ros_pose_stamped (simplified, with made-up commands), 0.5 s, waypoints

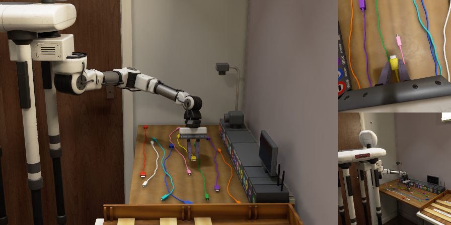R 735 -15 48, 2 -35 -94, -100 -4 0, 20. Base. Camera 590 -1668 728, 2 96 -28, 100 -2 1
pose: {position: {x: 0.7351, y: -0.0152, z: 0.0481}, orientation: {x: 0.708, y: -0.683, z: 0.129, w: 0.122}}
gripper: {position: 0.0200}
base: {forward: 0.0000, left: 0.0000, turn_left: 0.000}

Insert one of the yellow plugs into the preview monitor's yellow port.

pose: {position: {x: 0.7416, y: -0.1304, z: 0.0739}, orientation: {x: 0.875, y: -0.450, z: 0.161, w: 0.080}}
gripper: {position: 0.0000}
base: {forward: -0.0002, left: -0.0002, turn_left: 0.000}
